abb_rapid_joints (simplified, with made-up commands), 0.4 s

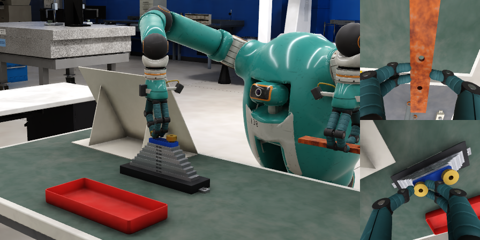R joints 125 42 -101 79 -64 77 159, 538 -60 138, -1 -1 -100, 21 98 -1, 18, tips 0 -18 145, 12 17 146, -12 17 146. L joints 101 103 -78 95 -74 92 -154, 435 483 184, 1 0 -100, -98 -18 -1, 30, tips 0 25 129, 12 -22 130, -12 -22 130. Torso joints 448. Base. Camera 1454 1155 499, -62 -75 -21, -77 64 1
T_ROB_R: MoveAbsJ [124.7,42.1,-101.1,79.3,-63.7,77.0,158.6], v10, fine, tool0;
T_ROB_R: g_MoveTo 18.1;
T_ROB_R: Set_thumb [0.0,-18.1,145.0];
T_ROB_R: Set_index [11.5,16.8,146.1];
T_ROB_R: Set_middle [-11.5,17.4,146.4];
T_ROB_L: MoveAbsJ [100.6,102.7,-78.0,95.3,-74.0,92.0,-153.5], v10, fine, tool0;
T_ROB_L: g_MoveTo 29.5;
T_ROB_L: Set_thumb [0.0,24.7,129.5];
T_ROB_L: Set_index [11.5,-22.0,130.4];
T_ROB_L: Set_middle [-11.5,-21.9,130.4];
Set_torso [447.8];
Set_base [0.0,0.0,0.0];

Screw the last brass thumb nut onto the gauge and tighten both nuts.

T_ROB_R: MoveAbsJ [123.8,42.2,-99.7,79.1,-64.9,77.8,148.8], v20, fine, tool0;
T_ROB_R: g_MoveTo 23.2;
T_ROB_R: Set_thumb [0.0,-21.3,145.4];
T_ROB_R: Set_index [11.5,19.7,146.3];
T_ROB_R: Set_middle [-11.5,20.3,146.6];
T_ROB_L: MoveAbsJ [100.7,102.7,-77.9,95.3,-74.0,92.3,-153.4], v10, fine, tool0;
T_ROB_L: g_MoveTo 14.9;
T_ROB_L: Set_thumb [0.0,1.7,113.5];
T_ROB_L: Set_index [11.5,-2.6,120.7];
T_ROB_L: Set_middle [-11.5,-2.4,120.6];
Set_base [-0.1,-0.1,0.0];
